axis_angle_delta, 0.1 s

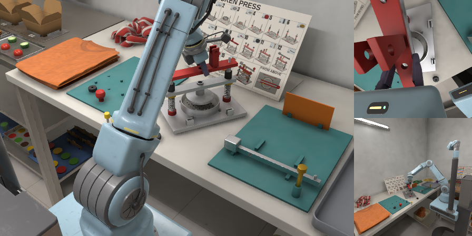R 596 159 1010, 31 -17 -94, -50 -87 -1, 36. Base. Camera -248 -421 1580, 62 51 -59, 63 -78 -2

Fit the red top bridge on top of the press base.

position: -0.1 0.0 -0.1; gripper: 5.0
base: 0.0 0.0 0.0
